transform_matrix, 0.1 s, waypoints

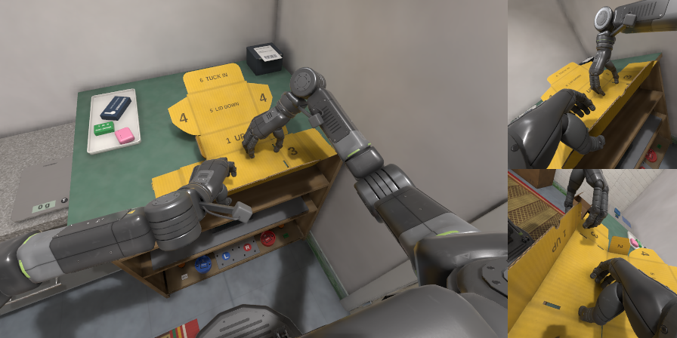R 526 -219 857, 1 1 -100, 5 100 1, 58, tips 16 10 124, 20 85 125, 4 81 125, -13 76 121, -28 77 110. L 411 -85 895, 22 -31 -92, -87 37 -33, 52, tips 15 -13 124, 21 -80 125, 4 -80 125, -12 -81 122, -28 -83 109. Base. Head -19 49. Camera 92 -32 1369, 58 -21 -79, -32 -95 1
right matrix: -0.998 0.055 0.009 0.526 0.055 0.998 0.009 -0.219 -0.009 0.009 -1.000 0.857; gripper: 0.058; thumb: 0.016 0.010 0.124; index: 0.020 0.085 0.125; middle: 0.004 0.081 0.125; ring: -0.013 0.076 0.121; little: -0.028 0.077 0.110
left matrix: -0.445 -0.867 0.223 0.411 -0.875 0.368 -0.313 -0.085 0.189 -0.335 -0.923 0.895; gripper: 0.052; thumb: 0.015 -0.013 0.124; index: 0.021 -0.080 0.125; middle: 0.004 -0.080 0.125; ring: -0.012 -0.081 0.122; little: -0.028 -0.083 0.109
base: 0.000 0.000 0.000
head: -0.330 0.855

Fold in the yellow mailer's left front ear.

right matrix: -0.998 0.055 -0.001 0.524 0.055 0.998 -0.001 -0.223 0.001 -0.001 -1.000 0.843; gripper: 0.055; thumb: 0.015 0.011 0.124; index: 0.021 0.081 0.125; middle: 0.004 0.079 0.125
left matrix: -0.435 -0.875 0.212 0.405 -0.882 0.365 -0.299 -0.040 0.184 -0.317 -0.930 0.885; thumb: 0.014 -0.014 0.124
